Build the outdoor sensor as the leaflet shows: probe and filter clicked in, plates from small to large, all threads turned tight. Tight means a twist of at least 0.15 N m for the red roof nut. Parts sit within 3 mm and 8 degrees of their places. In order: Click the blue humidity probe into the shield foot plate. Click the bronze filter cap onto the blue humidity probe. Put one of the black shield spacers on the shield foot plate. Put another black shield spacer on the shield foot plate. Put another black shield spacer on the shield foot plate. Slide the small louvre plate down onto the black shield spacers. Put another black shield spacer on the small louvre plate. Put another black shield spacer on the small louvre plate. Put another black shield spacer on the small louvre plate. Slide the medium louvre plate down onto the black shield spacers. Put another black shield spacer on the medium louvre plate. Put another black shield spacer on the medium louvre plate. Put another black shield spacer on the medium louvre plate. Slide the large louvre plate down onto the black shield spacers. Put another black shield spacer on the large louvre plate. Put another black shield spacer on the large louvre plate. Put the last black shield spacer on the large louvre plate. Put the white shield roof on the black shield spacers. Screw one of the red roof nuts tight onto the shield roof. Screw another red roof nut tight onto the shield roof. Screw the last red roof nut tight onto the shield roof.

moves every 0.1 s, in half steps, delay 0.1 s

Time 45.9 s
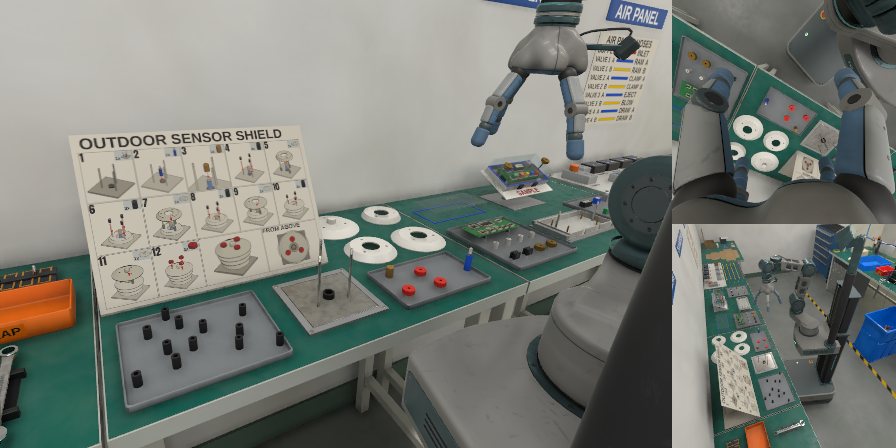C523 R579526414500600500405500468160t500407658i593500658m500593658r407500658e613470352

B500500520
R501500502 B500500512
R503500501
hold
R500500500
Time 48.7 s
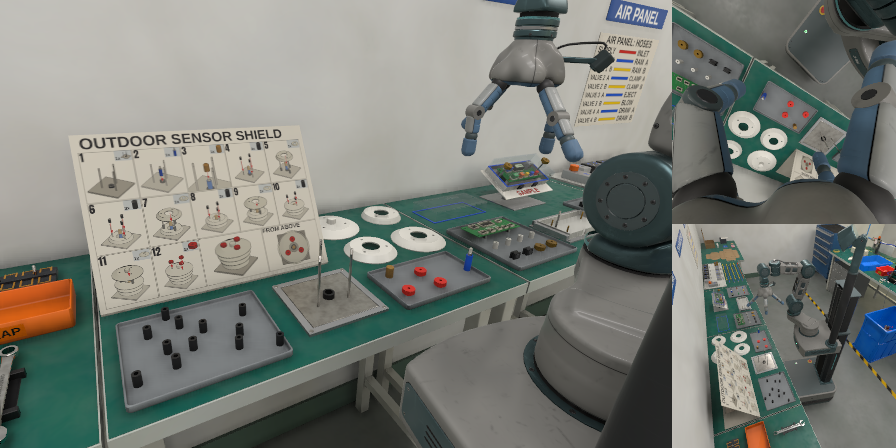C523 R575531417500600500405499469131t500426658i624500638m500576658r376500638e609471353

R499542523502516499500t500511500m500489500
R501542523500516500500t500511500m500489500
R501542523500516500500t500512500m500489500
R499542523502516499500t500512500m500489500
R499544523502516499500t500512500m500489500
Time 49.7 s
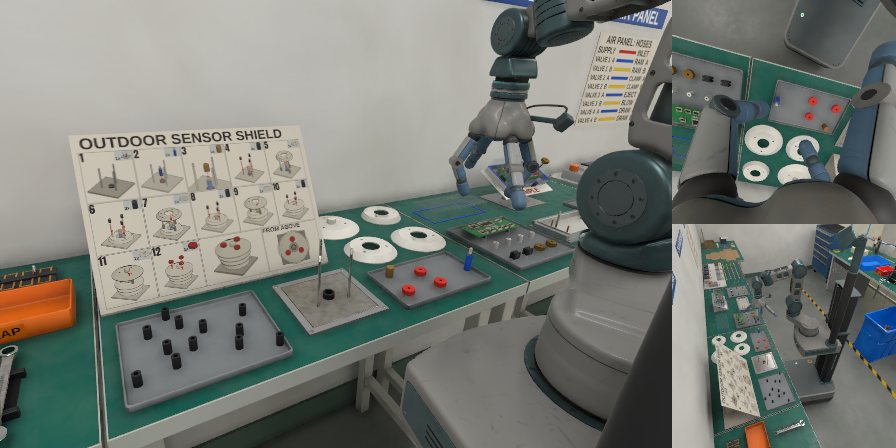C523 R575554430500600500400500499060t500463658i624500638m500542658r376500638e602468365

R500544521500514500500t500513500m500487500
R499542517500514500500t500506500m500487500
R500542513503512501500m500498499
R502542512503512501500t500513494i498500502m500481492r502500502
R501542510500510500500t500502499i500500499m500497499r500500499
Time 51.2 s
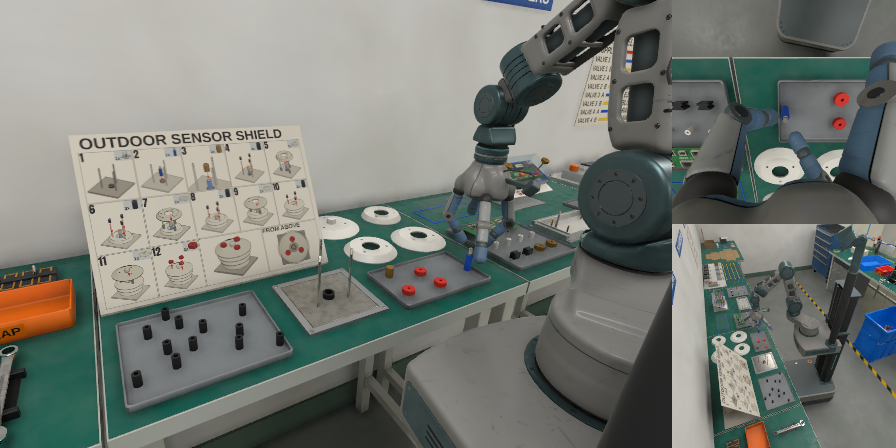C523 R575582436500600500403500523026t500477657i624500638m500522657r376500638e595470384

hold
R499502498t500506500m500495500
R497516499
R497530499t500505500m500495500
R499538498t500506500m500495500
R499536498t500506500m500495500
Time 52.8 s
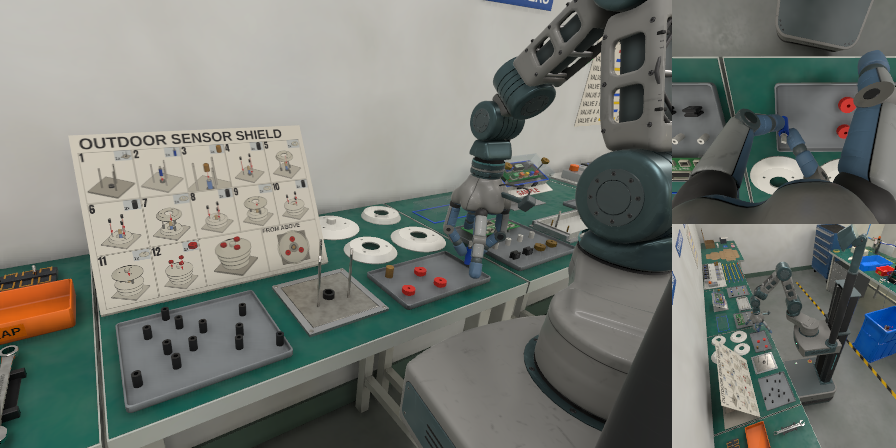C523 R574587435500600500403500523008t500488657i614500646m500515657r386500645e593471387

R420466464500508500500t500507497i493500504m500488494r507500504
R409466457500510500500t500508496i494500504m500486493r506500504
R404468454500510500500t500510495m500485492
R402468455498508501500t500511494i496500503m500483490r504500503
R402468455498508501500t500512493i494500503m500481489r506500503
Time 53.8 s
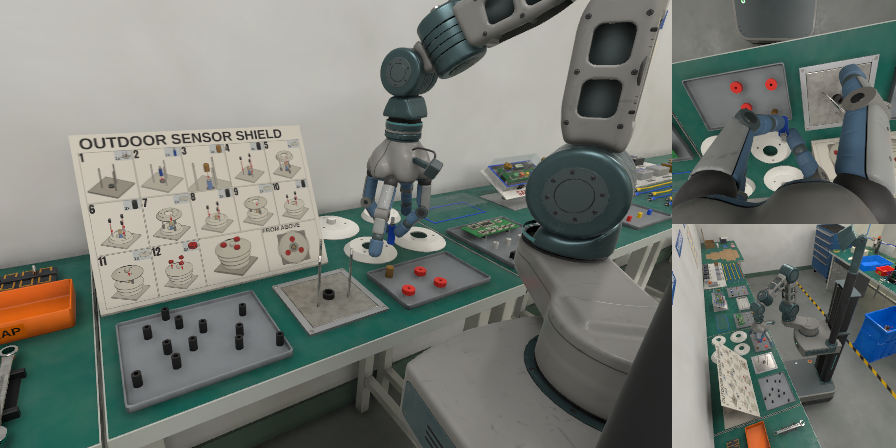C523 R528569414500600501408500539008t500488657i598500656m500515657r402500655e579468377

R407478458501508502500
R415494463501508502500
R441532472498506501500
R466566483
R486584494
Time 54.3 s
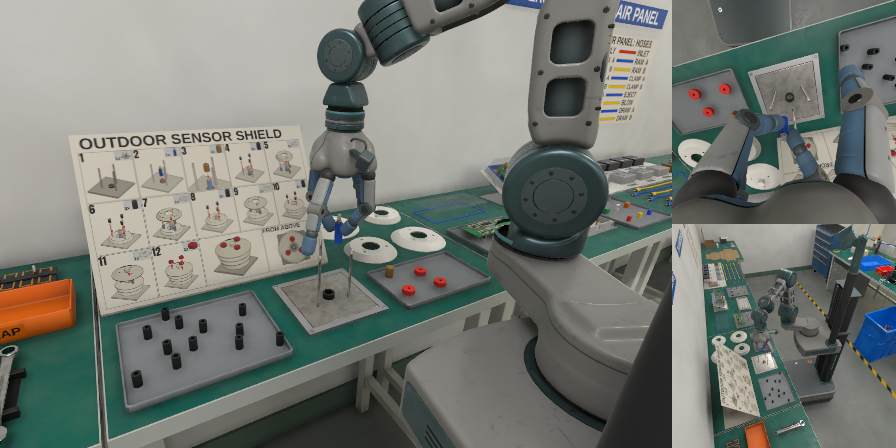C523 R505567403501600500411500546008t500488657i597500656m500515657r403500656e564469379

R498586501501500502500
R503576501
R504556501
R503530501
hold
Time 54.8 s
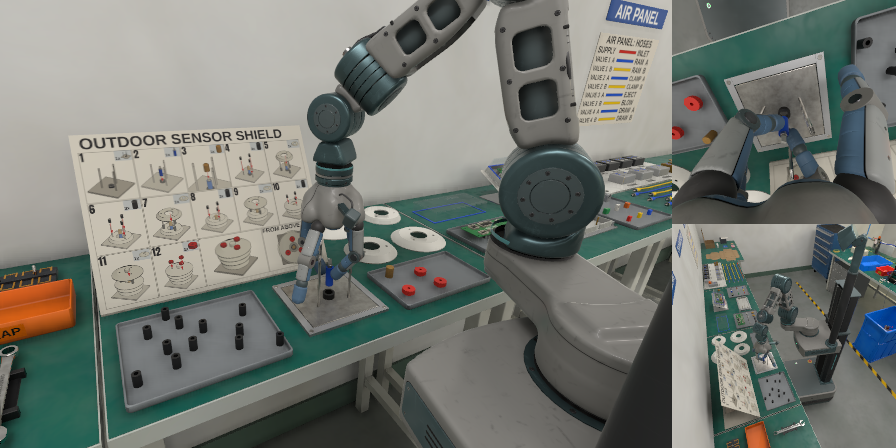C523 R503587403500600500411500546008t500488657i597500656m500515657r403500656e552472383

Rt500509496m500484491
Rt500505498i499500500m500489495r501500500
R500500500t500504498i501500500m500491495r499500500
R499502498i502500499r498500499
R499506496
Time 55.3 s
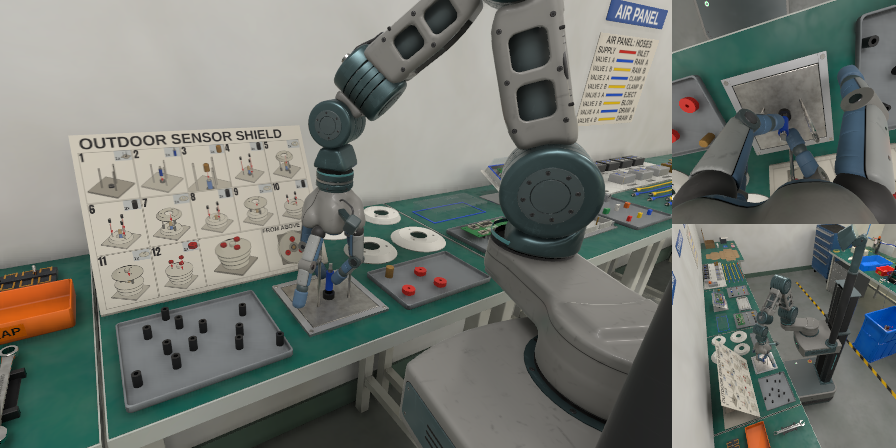C523 R503588403500600500411500546009t500487658i597500656m500515657r403500656e551472383

R499508496t500506497m500491496
R499508498e499506504
R502508499
R503510501
R500514500t500507497m500489495
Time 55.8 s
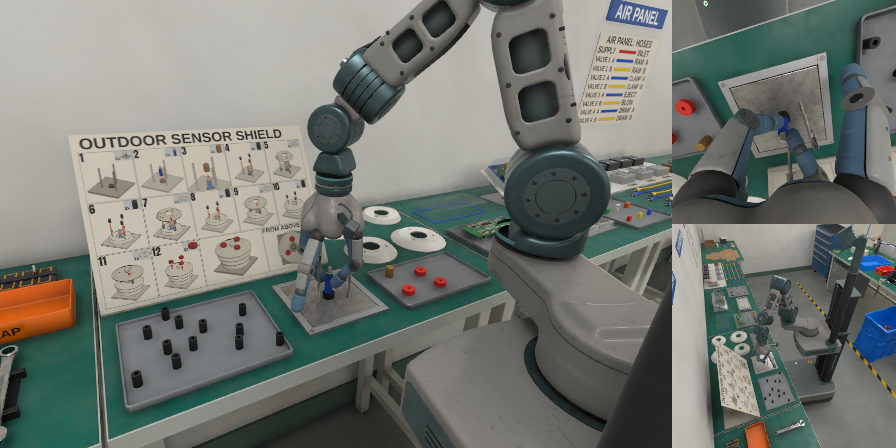C523 R503590402500600500411500546008t500487657i599500655m500515657r401500655e550473384

R500514500t500509496i499500500m500488494r501500500
R501508502t500510495m500487493
R501498502t500512494m500485492
hold
Ri499500501r501500501
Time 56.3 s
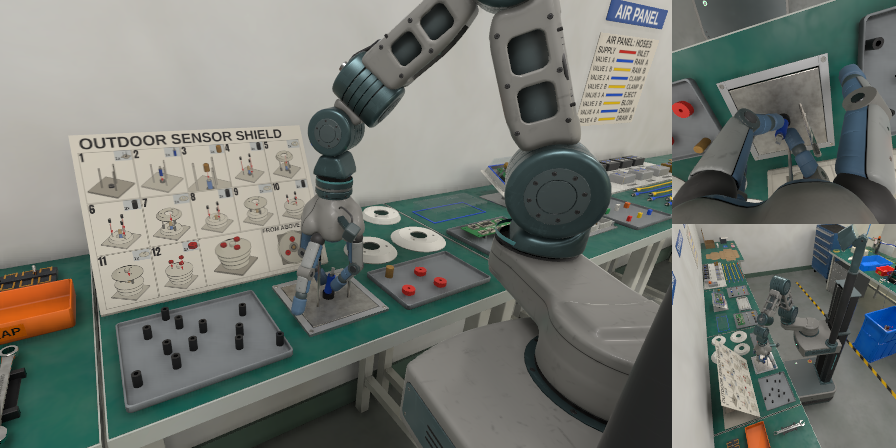C523 R503591402500600500411500546007t500487658i598500655m500513656r402500655e550473384

hold
hold
hold
R500502500t500506497i499500500m500493496r501500500
R500504500i501500500m500494497r499500500
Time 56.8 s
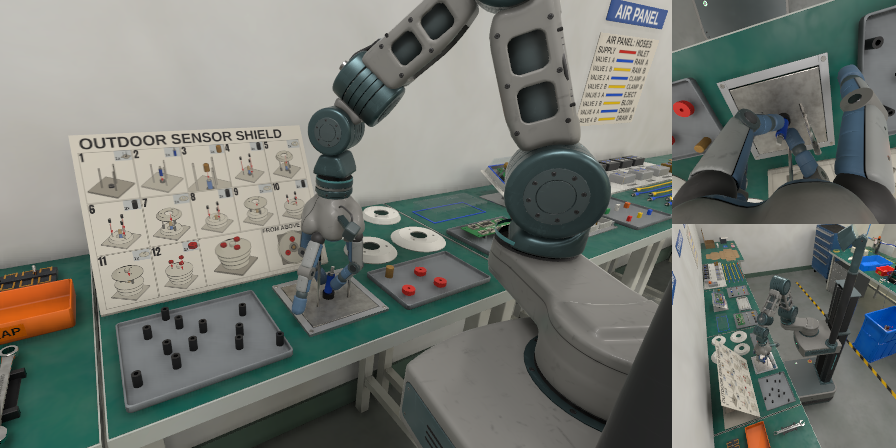C523 R503591402500600500411500546007t500487657i597500656m500513656r403500656e550473384

Ri501500499m500492496r499500499
R499504503i502500499m500492496r498500499
R500504500i502500499
R500504500r498500499
hold
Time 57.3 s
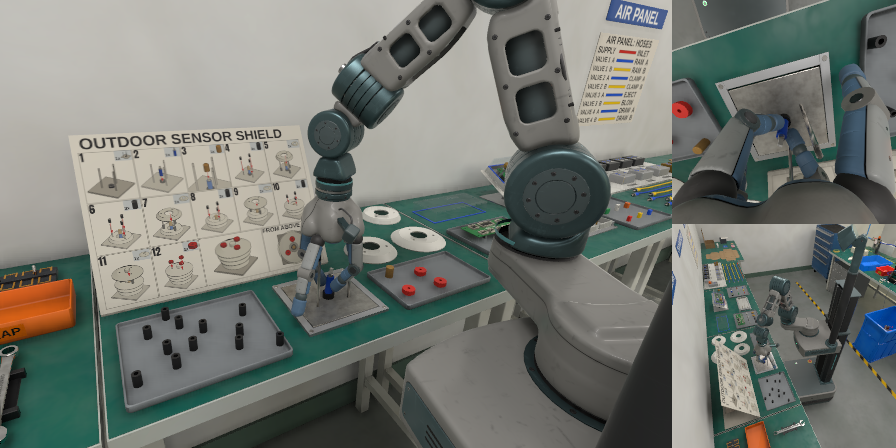C523 R503592402500600500411500546008t500487657i599500655m500515657r402500655e549474384

hold
hold
R500504500t500510495i503500498m500484492r496500498
R500508500t500517490m500475484
R500508500t500520488i501500499m500470480r499500499
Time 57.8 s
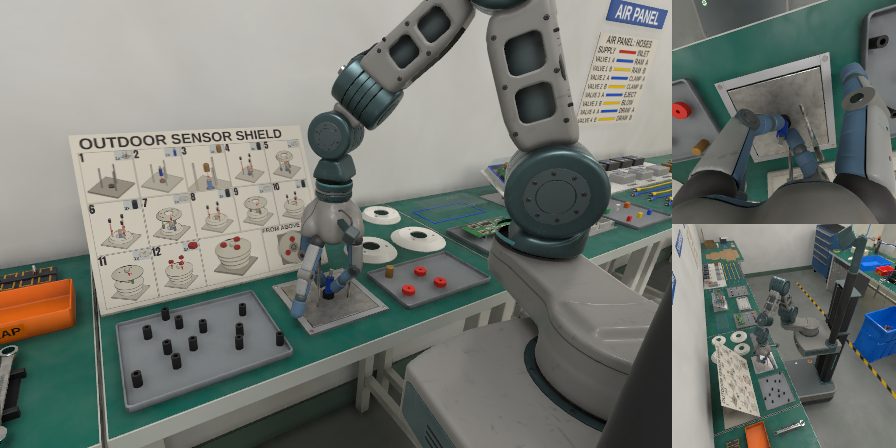C523 R503592402500600500411500546007t500488657i601500654m500514657r399500654e549474385

R501508502t500522486i498500501m500467477r502500501
R501512502t500525483i497500502m500463471r504500502
R501512502t500529479i497500502m500458464
R501514502t500532475m500454457
Rt500534472i498500501m500451451r502500501
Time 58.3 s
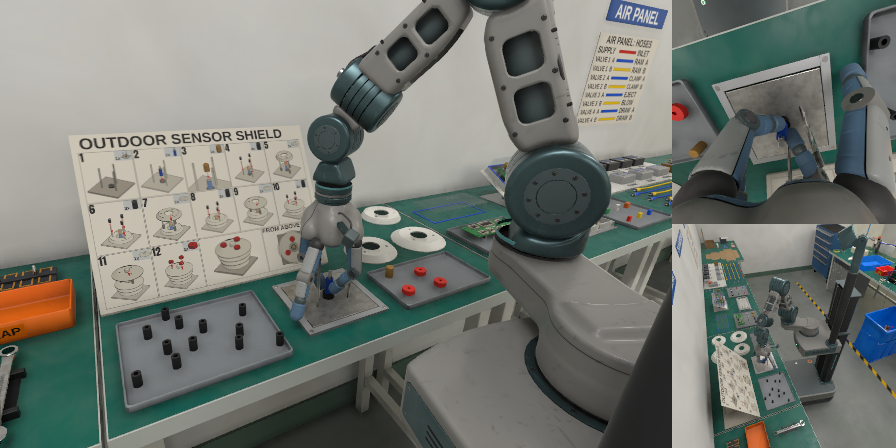C523 R503593402500600500411500546005t500489656i600500655m500513656r401500655e548474385

R501514504t500537468m500449444
hold
Rt500530473m500458452
hold
R509508514t500495505i526500482m500505505r474500482
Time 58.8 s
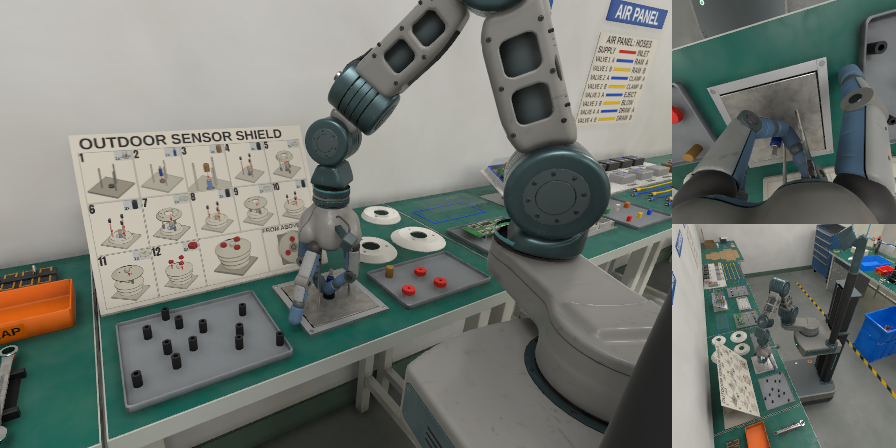C523 R502594401499600500411500545000t500496652i598500656m500505652r402500656e547475385

R509510514
R508512512t500491505m500506505
R508514512t500509494i506500496m500482488r494500496
R508518512t500523481i497500503m500464466r501500502
Rt500532470i493500505m500455447r506500505
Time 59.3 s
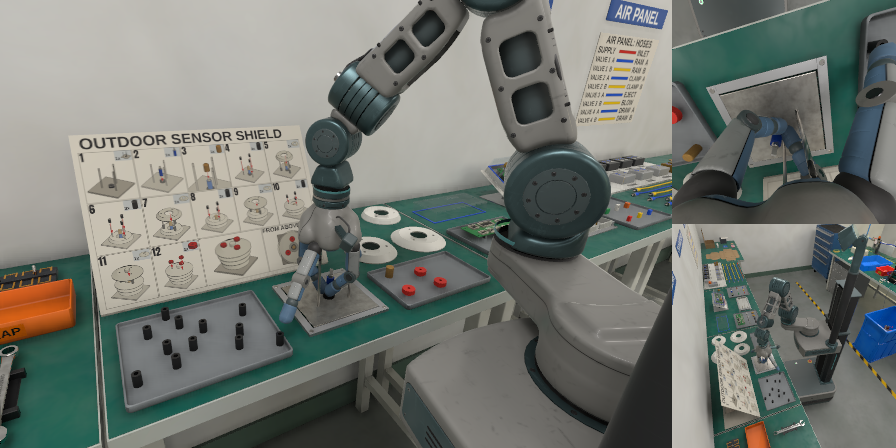C523 R502594401499600500411499545000t500493654i623500639m500506654r378500639e547475385

Rt500531472i493500505m500457449r507500505
Ri493500505m500458450r507500505
Rt500495503i507500494m500501501r494500495
Rt500511493i504500497m500479484r496500497
R510516514t500524480i499500501m500462462r502500502
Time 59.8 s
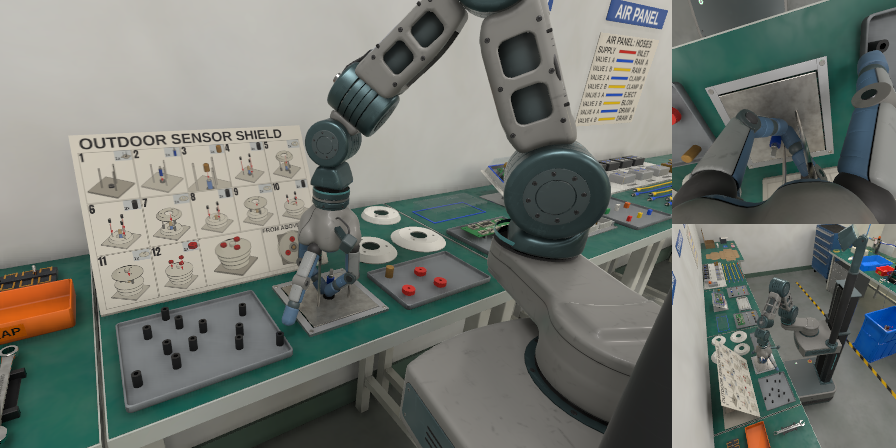C523 R502595401499600500411499545000t500493653i617500643m500505653r382500643e546475385

R510518512t500531472i494500504m500456449r507500505
R510520512t500530473i493500505r507500505
R510520512i493500505r507500505
Ri493500504m500457451r507500505
Rt500530474i493500504r507500505
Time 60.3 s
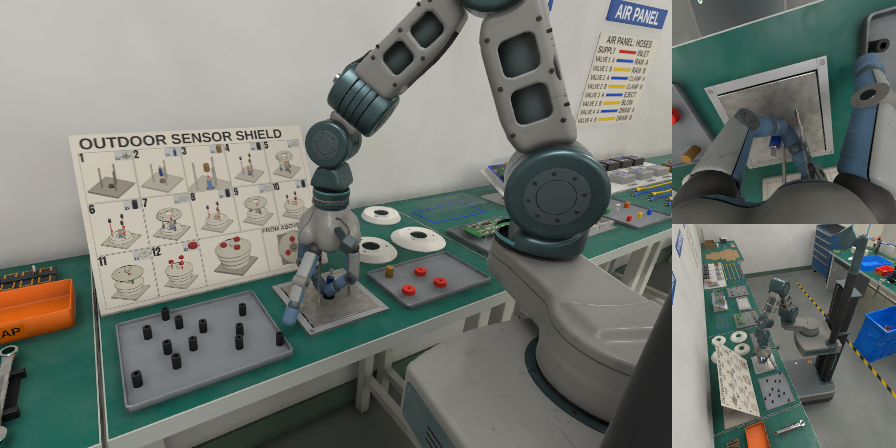C523 R502595401499600500411499545000t500493652i611500648m500504652r389500648e546475385

Ri493500504r507500504
Rr505500503
Rt500529476i496500503m500458454r504500502
R510512512t500525481i495500503m500462463r505500503
R510502512t500521486i494500503m500467471r505500502
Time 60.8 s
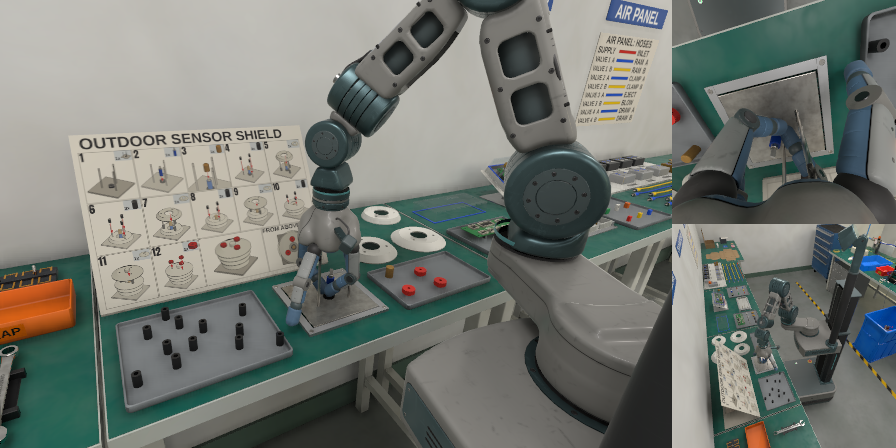C523 R502595401499600500411499545000t500493652i603500653m500505652r397500653e546475385

R510498512t500516490i493500504m500473479r504500502
R510498512t500512493i493500503m500479485r504500502
R510498512t500507497i493500503m500486491r505500502
Rt500504498i497500501m500489493r503500501
R510498512i501500500r501500500
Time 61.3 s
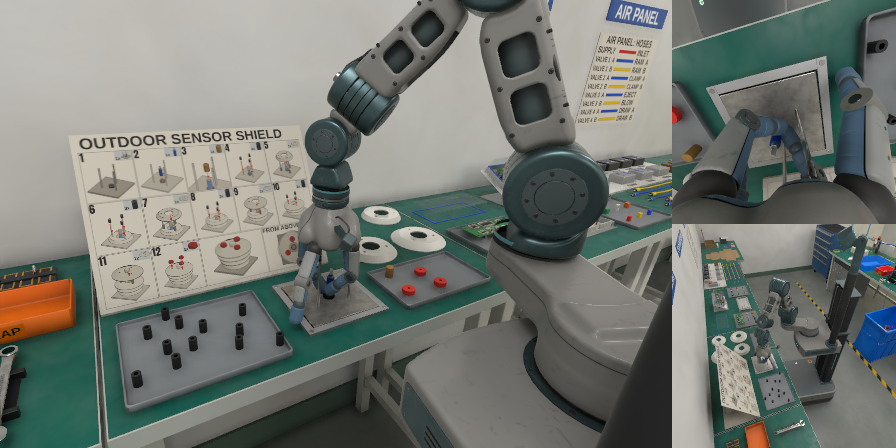C523 R502594401499600500411500545000t500493653i593500657m500505653r404500657e547475385

Rt500505497i503500499m500488492
hold
Ri502500499r499500499
Ri502500499r498500499
R504500507t500500499i508500496m500495496r492500496
R501498504t500492502i515500492m500507501r482500490
R501496502t500486504i524500485m500516504r479500487
R503494501t500485505i520500486m500518505r482500487
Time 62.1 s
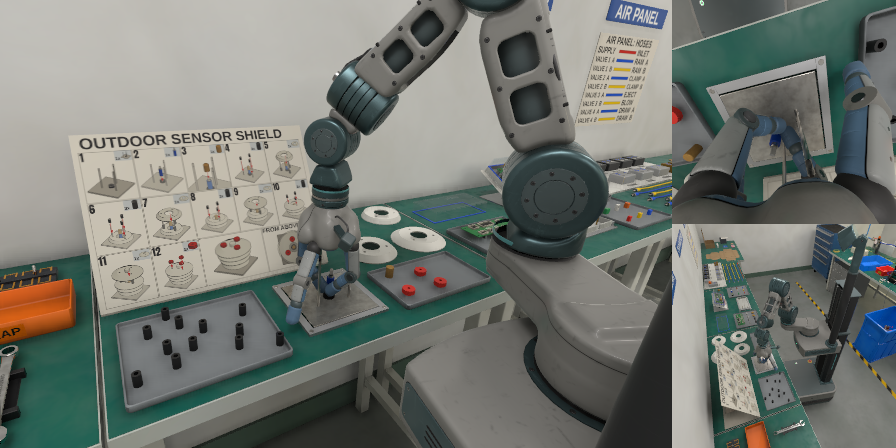C523 R502594401500600500411500546000t500489654i606500652m500507653r393500651e547475385

R503494501t500490503m500516504r486500489
R503494503t500497501i507500494m500506502r492500494
R504494505m500501500
R504494507
R504494507
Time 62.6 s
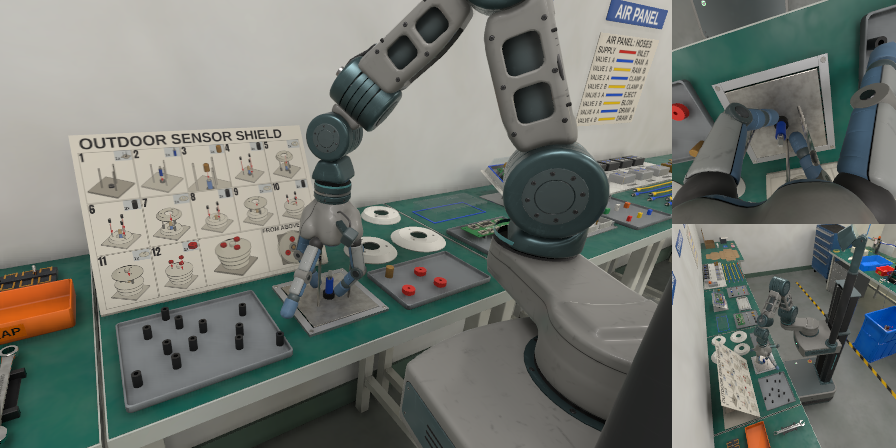C523 R503592402500600500411500546027t500477658i623500639m500523658r376500638e548474384

hold
hold
R501500502
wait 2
Rt500506500m500495500
R502500499
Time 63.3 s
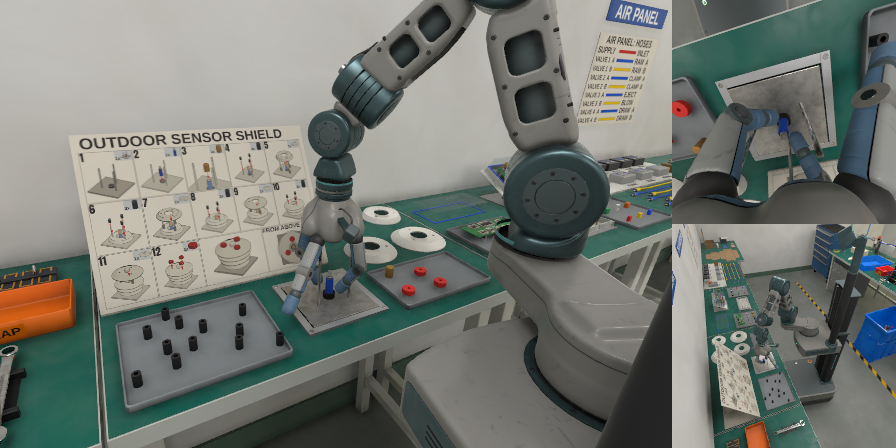C523 R503592403500600500411500546026t500477658i624500638m500523657r376500638e549474385

Rt500506500m500495500
Rt500506500m500495500
Rt500506500m500495500
Rt500506500m500495500
Rt500508495m500488493
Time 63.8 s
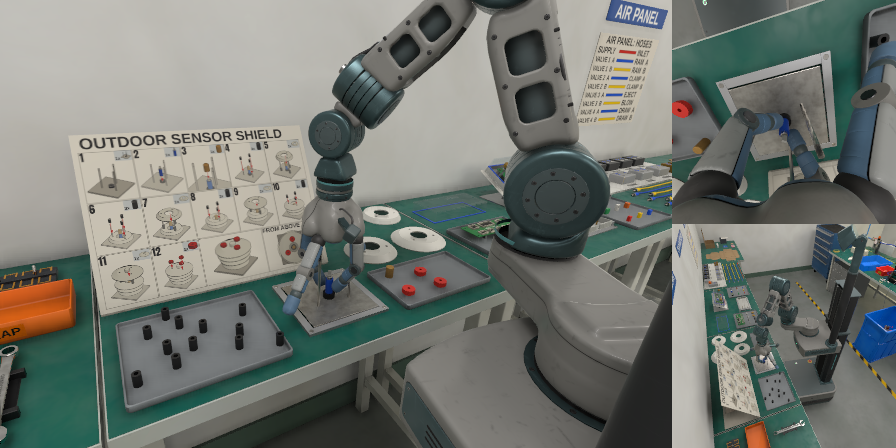C523 R503592403500600500411500546011t500486658i624500638m500517658r376500638e549474385

R500500500t500524483i497500502m500464473r503500503
Rt500536469i494500505m500449449r506500505
Rt500538466i493500506m500448442r507500506
Ri493500505m500448442r507500506
Rt500537468i493500505r507500505
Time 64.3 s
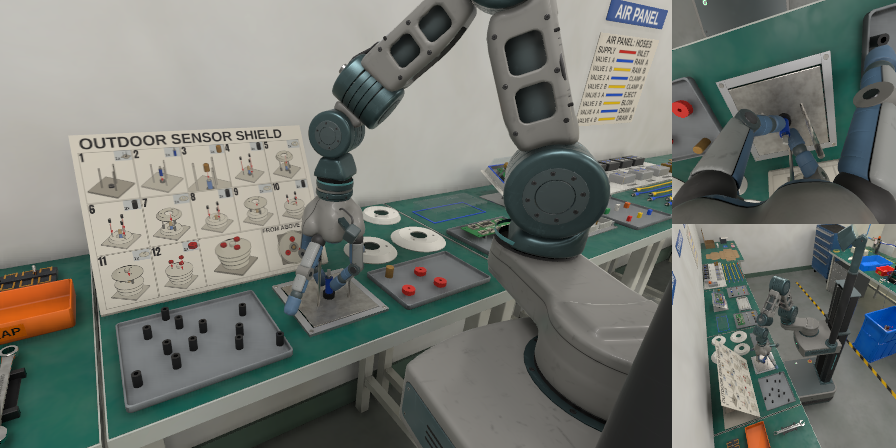C523 R503592403500600500411500546006t500490656i619500642m500515657r381500643e549474385

Ri493500505r507500505
Ri493500505r507500505
Ri493500505r507500505
Rt500536469i493500504r507500505
Ri493500504r504500502
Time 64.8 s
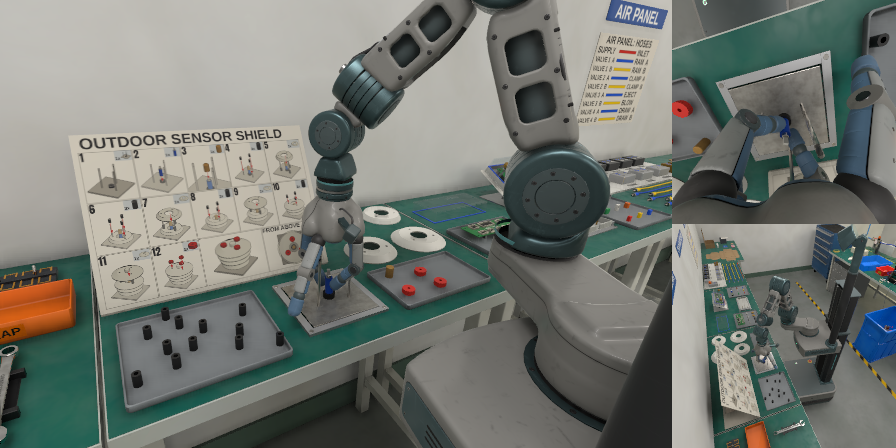C523 R503592403500600500411500546006t500490656i609500650m500515657r391500650e549474385

Ri493500504m500448441r500500499
Ri493500504r498500499
Rr503500502
hold
Rr501500501
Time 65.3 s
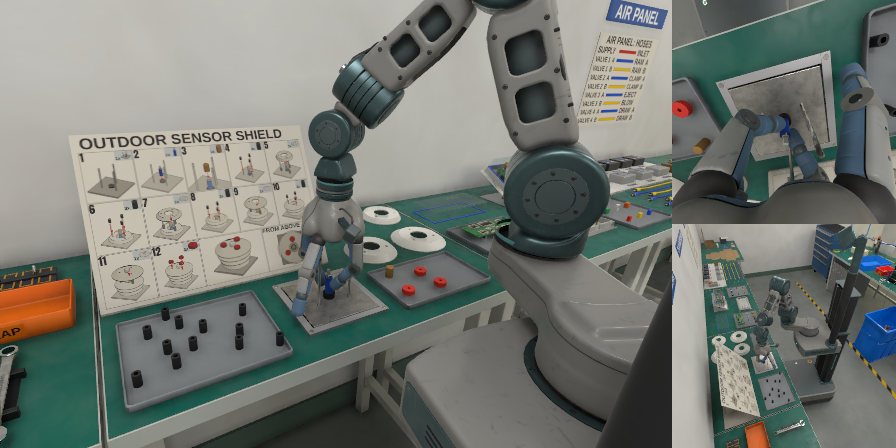C523 R503592403500600500411500546006t500490656i599500655m500515657r393500652e549474385

R501500497
R503502495
R503504497r497500498
R501506497r496500497
R501508497
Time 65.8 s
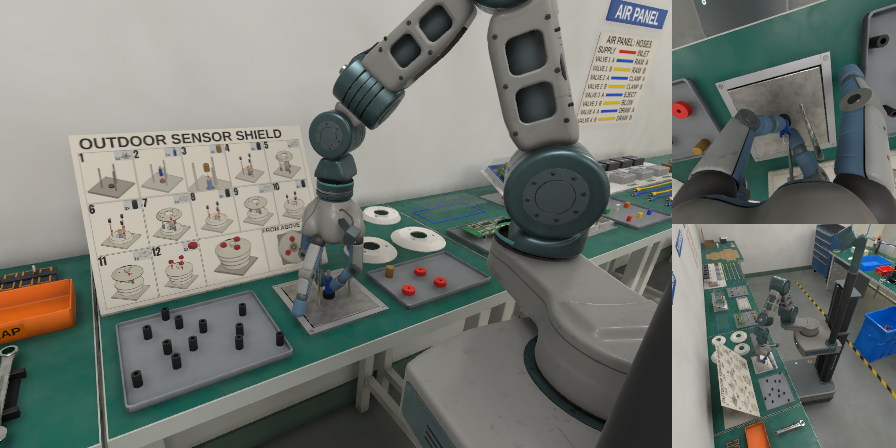C523 R503592402499600500411499546006t500490656i598500656m500515657r394500652e549474384

R501510497
R502512499
R502514499
R502516499
R503516497t500537468m500448443
R503516497
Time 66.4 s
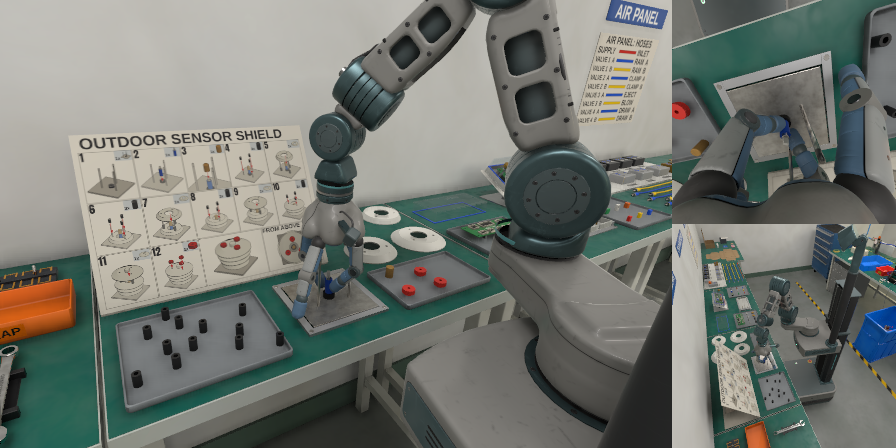C523 R503593402499600501411499546005t500490655i598500656m500514657r391500650e549474385

hold
hold
R504518499
R504522499
R501522497
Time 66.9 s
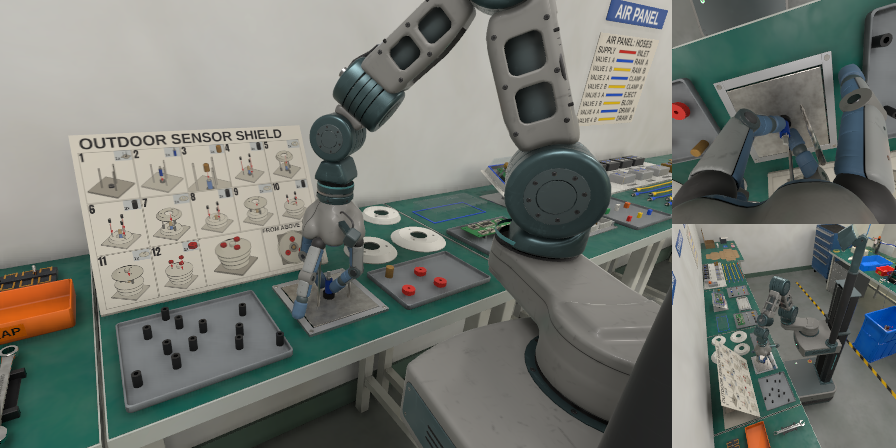C523 R503593403499600501411499546005t500489655i598500656m500514656r391500650e549474385

R501522497
hold
hold
hold
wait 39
R504512499
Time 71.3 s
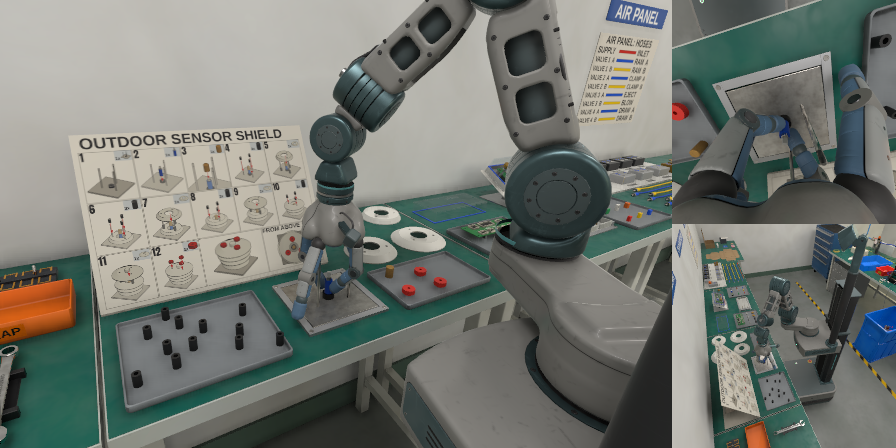C523 R503593402499600501411499546005t500489655i598500656m500514656r391500650e548474385

R504502499t500534472i499500500m500452452r501500500
R504500499t500530477m500456460r501500501
R502498499t500526482i498500501m500461469r502500501
R502496499t500521487i497500501m500467477r505500503
Rt500518489i498500501m500471481r503500502
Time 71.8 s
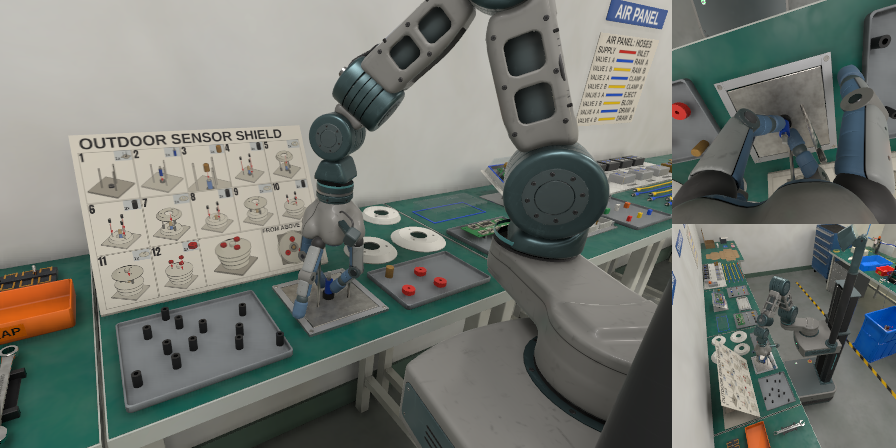C523 R503593402499600500411499546006t500489656i597500656m500514657r392500651e549474384

Rt500517490i500500499m500474483r503500502
Rt500516491m500475484
Rt500515492i502500499m500476486r499500499
Rt500514492m500477486
Rt500511494m500483490
Rt500504498i499500500m500494497r500500501
